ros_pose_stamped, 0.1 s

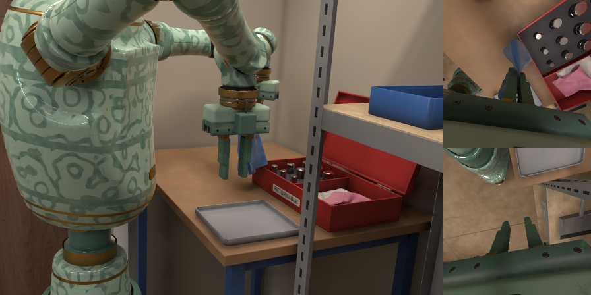R 343 -187 190, -1 0 -100, 87 49 -1, 28. L 369 252 189, 1 0 -100, 96 -27 0, 4. Base. Camera 389 -1023 449, -8 96 -25, 99 10 5
right_pose: {position: {x: 0.3426, y: -0.1866, z: 0.1902}, orientation: {x: -0.503, y: -0.864, z: 0.002, w: 0.002}}
right_gripper: {position: 0.0279}
left_pose: {position: {x: 0.3687, y: 0.2525, z: 0.1887}, orientation: {x: 0.796, y: 0.605, z: 0.004, w: 0.000}}
left_gripper: {position: 0.0038}
base: {forward: 0.0000, left: 0.0000, turn_left: 0.000}

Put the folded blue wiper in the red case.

right_pose: {position: {x: 0.3427, y: -0.1866, z: 0.1901}, orientation: {x: -0.503, y: -0.864, z: 0.002, w: 0.002}}
left_pose: {position: {x: 0.3566, y: 0.2694, z: 0.1883}, orientation: {x: 0.785, y: 0.619, z: 0.000, w: -0.005}}
left_gripper: {position: 0.0066}
base: {forward: 0.0037, left: -0.0046, turn_left: -0.029}
